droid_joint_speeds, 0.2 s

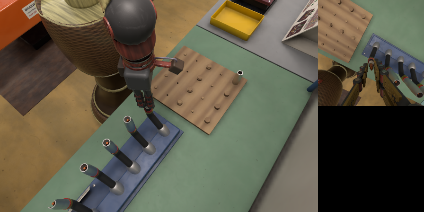R joints 26 9 32 94 0 45 125, 514 -235 203, -1 0 -100, 48 -88 0, 18. Torso joints 266. Camera 719 -423 711, -29 33 -90, 82 58 -5

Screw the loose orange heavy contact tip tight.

[0.01, 0.00, 0.00, 0.00, 0.03, 0.00, -2.15, 0.87, 0.000]
